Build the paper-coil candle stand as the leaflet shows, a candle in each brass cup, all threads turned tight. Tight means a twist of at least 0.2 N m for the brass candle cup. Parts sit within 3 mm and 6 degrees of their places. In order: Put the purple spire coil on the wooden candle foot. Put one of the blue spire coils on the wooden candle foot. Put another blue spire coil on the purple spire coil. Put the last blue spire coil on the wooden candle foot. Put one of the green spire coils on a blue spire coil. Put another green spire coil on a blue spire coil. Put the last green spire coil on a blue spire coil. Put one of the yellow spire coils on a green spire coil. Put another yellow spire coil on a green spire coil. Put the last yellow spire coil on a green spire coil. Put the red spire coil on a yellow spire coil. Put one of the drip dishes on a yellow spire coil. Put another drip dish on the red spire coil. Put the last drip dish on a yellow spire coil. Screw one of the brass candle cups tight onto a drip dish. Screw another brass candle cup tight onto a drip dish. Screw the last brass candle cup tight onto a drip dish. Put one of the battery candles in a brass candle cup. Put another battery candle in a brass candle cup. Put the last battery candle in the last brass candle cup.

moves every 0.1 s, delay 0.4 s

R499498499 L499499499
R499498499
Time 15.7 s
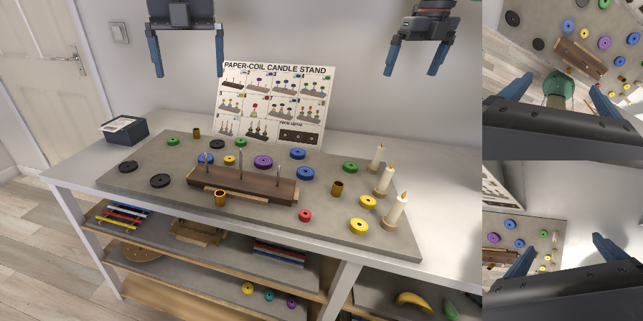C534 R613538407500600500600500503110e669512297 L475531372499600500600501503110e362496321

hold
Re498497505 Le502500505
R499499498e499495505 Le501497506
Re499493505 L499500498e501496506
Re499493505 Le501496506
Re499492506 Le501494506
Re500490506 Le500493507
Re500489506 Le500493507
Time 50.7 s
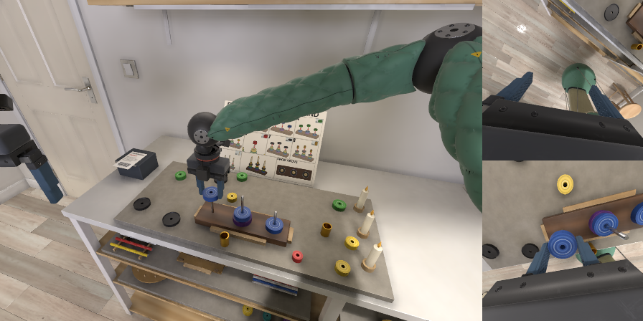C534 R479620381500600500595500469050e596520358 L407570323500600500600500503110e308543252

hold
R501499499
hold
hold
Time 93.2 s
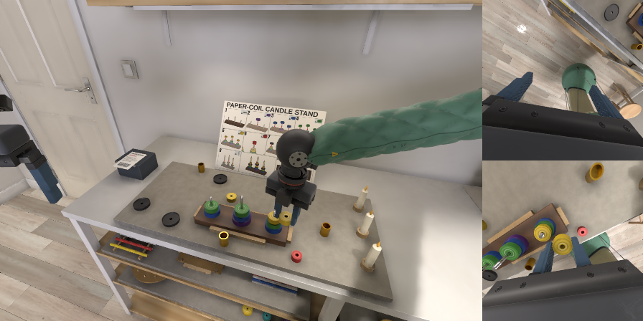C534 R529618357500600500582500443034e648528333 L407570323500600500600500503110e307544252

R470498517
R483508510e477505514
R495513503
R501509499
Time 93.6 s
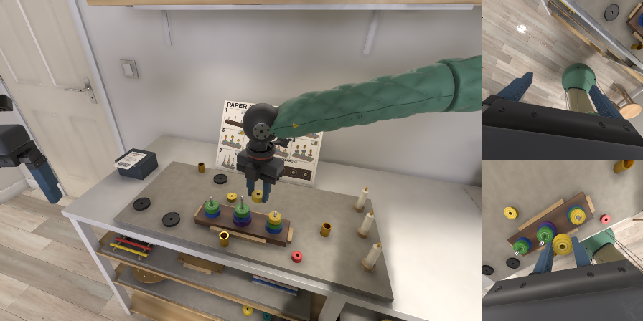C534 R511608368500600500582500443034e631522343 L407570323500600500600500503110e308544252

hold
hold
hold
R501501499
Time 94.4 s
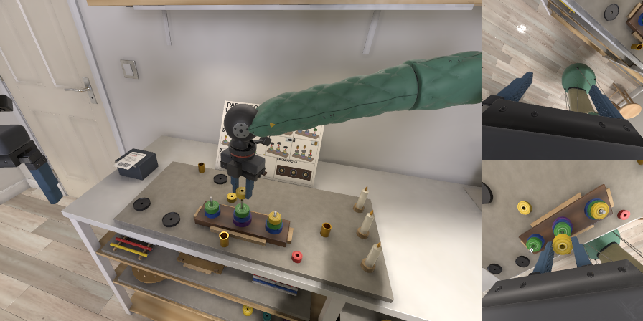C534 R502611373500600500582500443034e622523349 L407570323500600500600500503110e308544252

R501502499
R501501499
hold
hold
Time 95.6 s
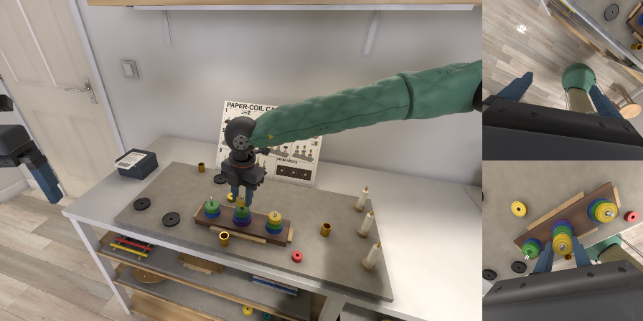C534 R502619373500600500582500443034e621528351 L407570323500600500600500503110e308544252

R501498499
hold
hold
hold
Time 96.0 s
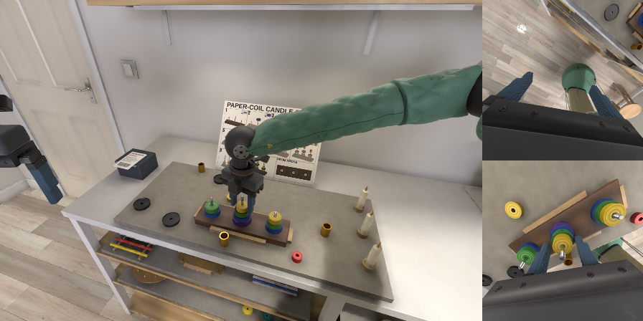C534 R502625373500600500582500443052e620530352 L407570323500600500600500503110e308544252

R501489499500497500500
R501477500500494500500
R500466503501492500500
R498462508500492500500e498485497
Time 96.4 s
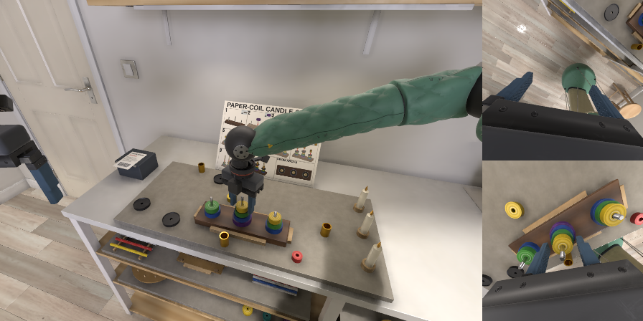C534 R502625373500600500582500443051e620530352 L407570323500600500600500503110e308544252

R494480520500492500500e489495504
R491504531500492500500e483509511
R490522535500492500500
R490528534500492500500
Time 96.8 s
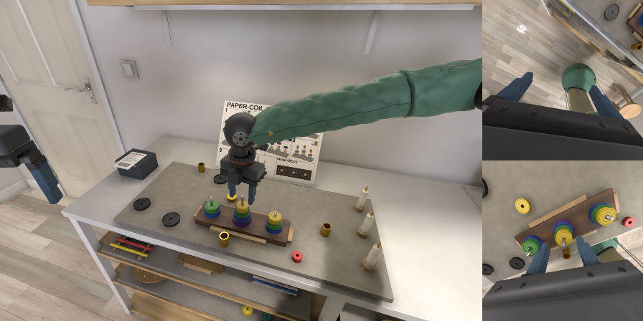C534 R502615374500600500587500450051e622527350 L407570323500600500600500503110e308544252

R491531533501492500500
R491530531501493500500
R493528525
R494525519e482519510
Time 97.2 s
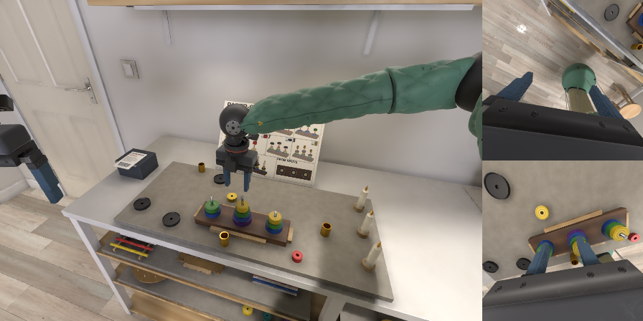C534 R498618387500600500592500461051e616527353 L407570323500600500600500503110e308543252

R497519510501499501500e486513507
R499513503
R502507499
hold
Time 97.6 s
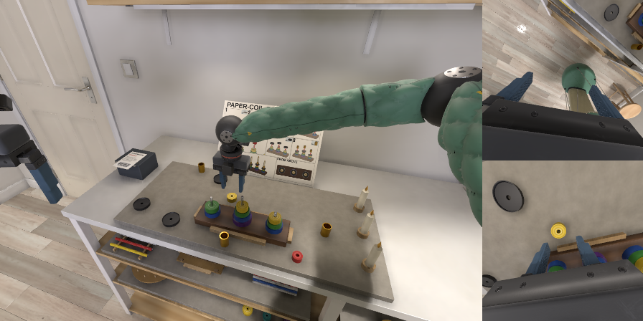C534 R494631400501600500595499468051e609537358 L407570323500600500600500503110e308543251

hold
hold
R500507500
R501515500
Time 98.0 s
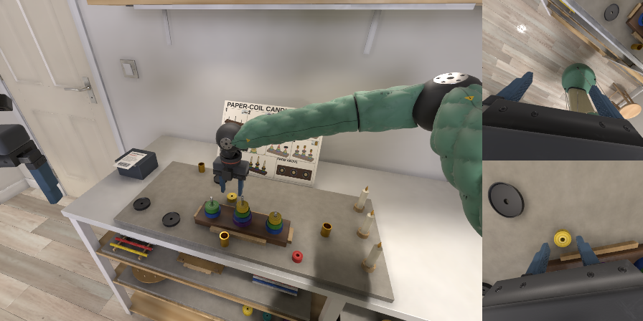C534 R494636402500600500595500469051e607540360 L407570323500600500600500503110e308543251

R501516499
R501511499
R501505499
R501500499
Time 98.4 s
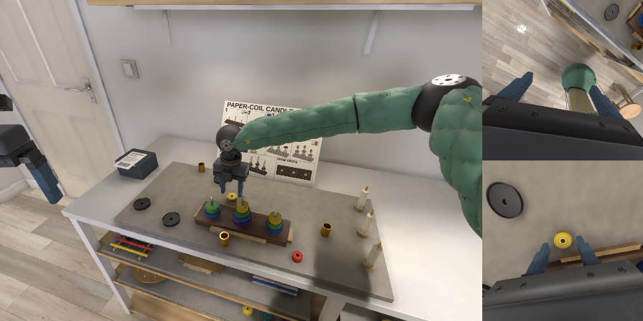C534 R493639402500600500595500469051e606541360 L407570323500600500600500503110e308543252

R501498499500500500460
R501498499500500500460
R501498499500500500460
R501499499500500500465
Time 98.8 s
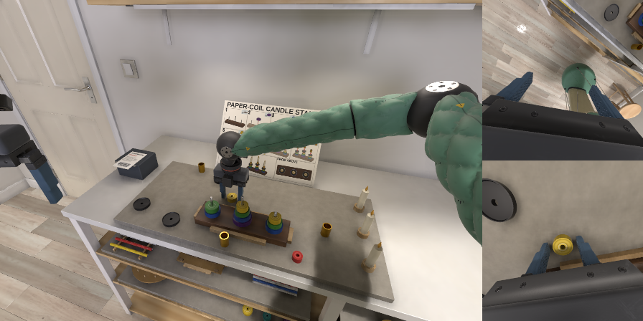C534 R494643402500600500595500469051e606544360 L407570323500600500600500503110e308543251

hold
hold
R501489498
R500478497
R496467492
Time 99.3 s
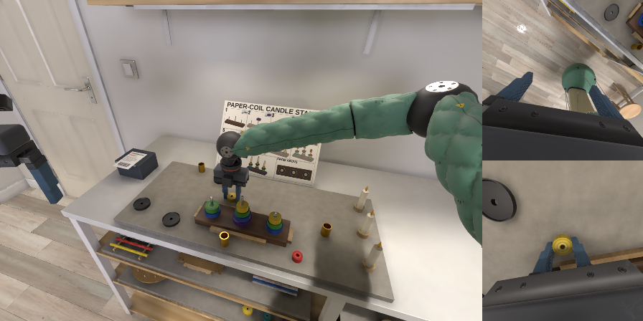C534 R494643402500600500595500469034e606544360 L407570323500600500600500503110e308543252

R491463484e494480499
R486463477e489480500
R482465473
R481471470
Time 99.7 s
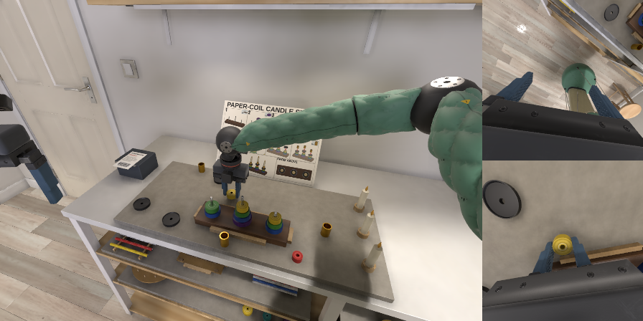C534 R493637401500600500595500469034e606542360 L407570323500600500600500503110e308543251

R480474469
R483484472
R487494478
R493502487
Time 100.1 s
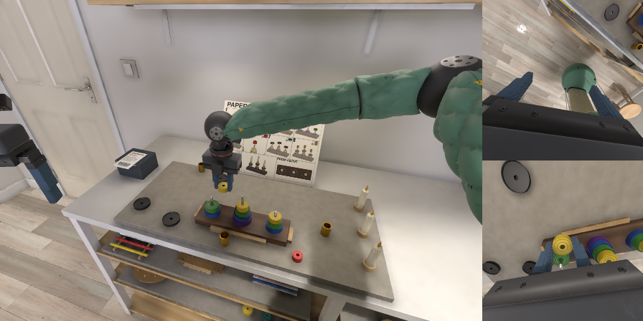C534 R486622391500600500595500469034e605533359 L407570323500600500600500503110e308543252

R498508495
R501507498
hold
hold
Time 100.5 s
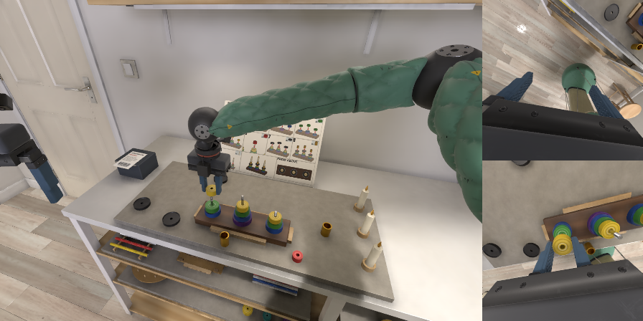C534 R479617381500600500595500469034e600528360 L407570323500600500600500503110e308543252

hold
R500500499
R500502500e493503503
R501502500e495501502
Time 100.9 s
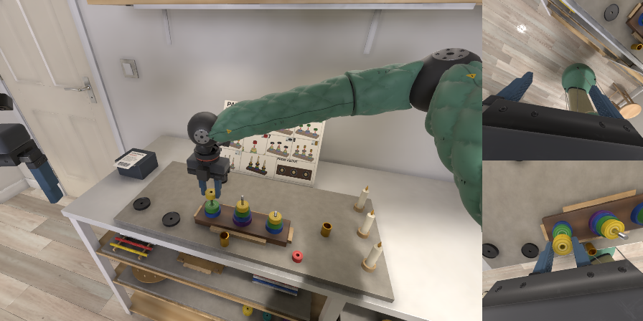C534 R479619380500600500595500469034e599530360 L407570323500600500600500503110e308543252

R502502499e495503502
R501502499e497505502
R501501499e494507503
R501501499
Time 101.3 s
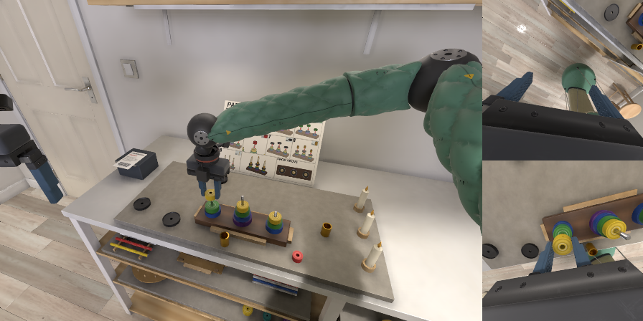C534 R479620381500600500595500469034e599530360 L407570323500600500600500503110e308544252

hold
hold
hold
R501504499
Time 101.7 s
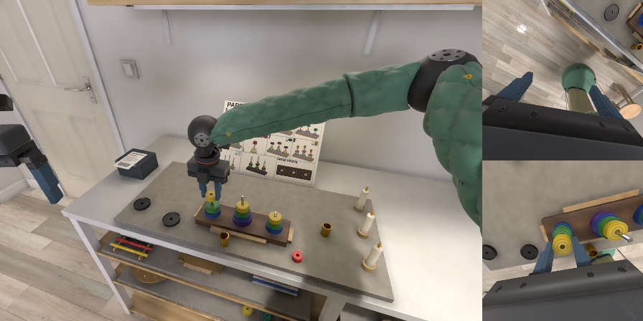C534 R479622380500600500595500469034e599530360 L407570323500600500600500503110e308543252

R501510499
R501513499
R501511499
R501509499
R501506499500501500517
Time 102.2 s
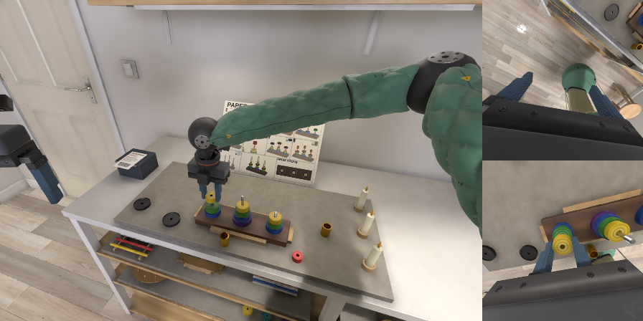C534 R479624381500600500595500469034e599531361 L407570323500600500600500503110e308543252

hold
hold
hold
hold
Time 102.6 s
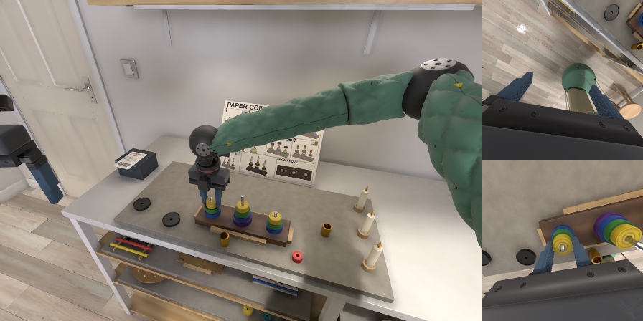C534 R479629380500600500595500469034e598534361 L407570323500600500600500503110e308543252

hold
R501488499
R502475498
R507463495e506481494
R513458492500500500492
R524464485
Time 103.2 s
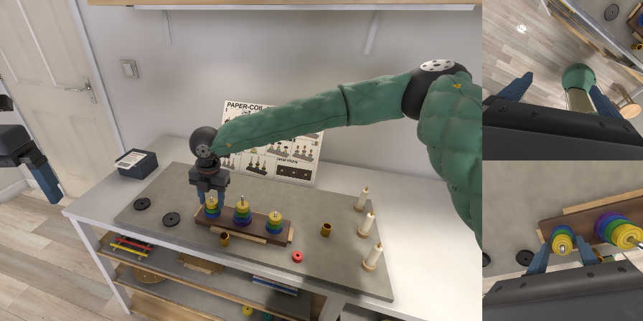C534 R479629380500600500595500468051e598535361 L407570323500600500600500503110e308543252

R534476479
R540489476
R543501474e538500484
R543510474
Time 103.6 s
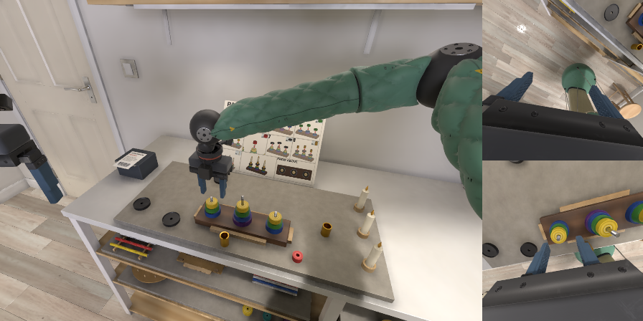C534 R482615379500600500595500469051e602526358 L407570323500600500600500503110e308543252

R542514474
R541517475
R539519476e533514484
R539521476e531513483
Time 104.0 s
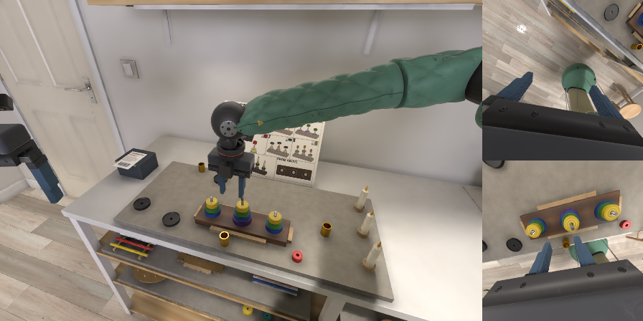C534 R497610369500600500595500469043e619523351 L407570323500600500600500503110e308543252

R540521476e534513480
R540521476e532516479
R538520476e532517478
R534520478e529516479
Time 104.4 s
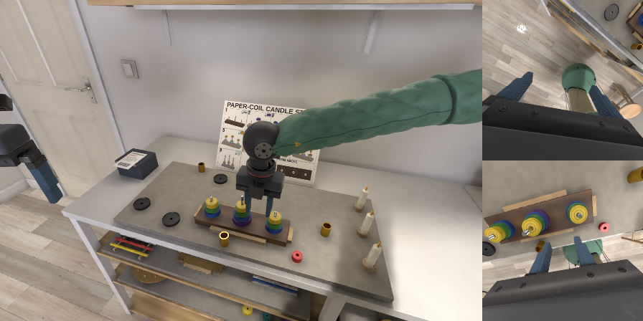C534 R515618358500600500595500468043e635528342 L407570323500600500600500503110e307544252

R528520483e522515483
R517518490e512513492
R507514495e503510500
R501508499e498505504
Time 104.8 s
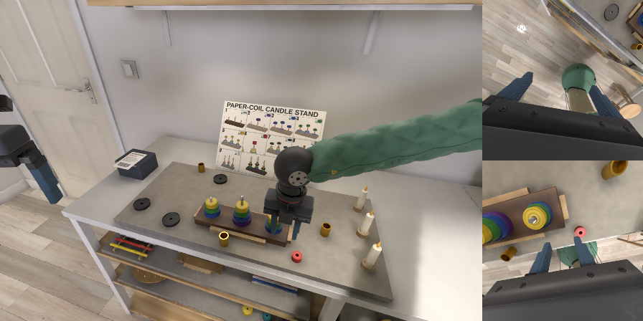C534 R532627348500600500595500469043e651534332 L407570323500600500600500503110e307544252

hold
hold
hold
R502507499
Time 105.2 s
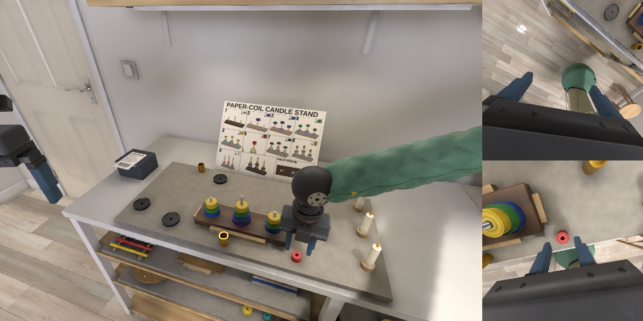C534 R539635344500600500595500469043e657539327 L407570323500600500600500503110e307544252

R501515499
R501516499
R501512499
R501506499
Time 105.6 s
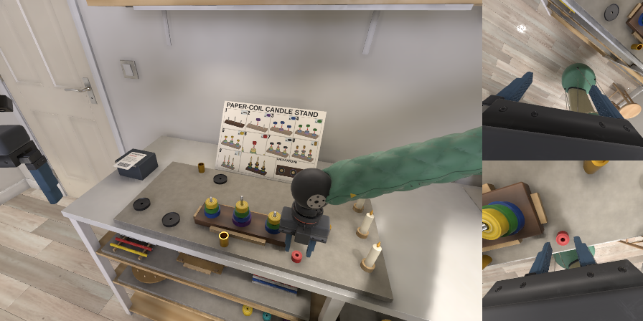C534 R539636344500600500595500468043e657539327 L407570323500600500600500503110e307544252

hold
hold
R501498499500499500460
R501499499500499500460
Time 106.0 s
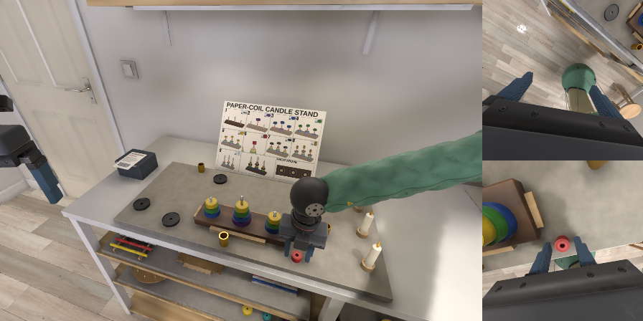C534 R539643344500600500595500469043e656543329 L407570323500600500600500503110e307544252

R500499499500500500460
hold
R501499500
hold
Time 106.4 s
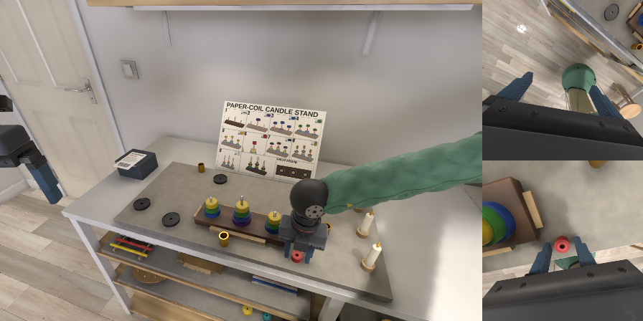C534 R539643343500600500595500469041e656544329 L407570323500600500600500503110e307544252

R501499499
hold
hold
R500489500
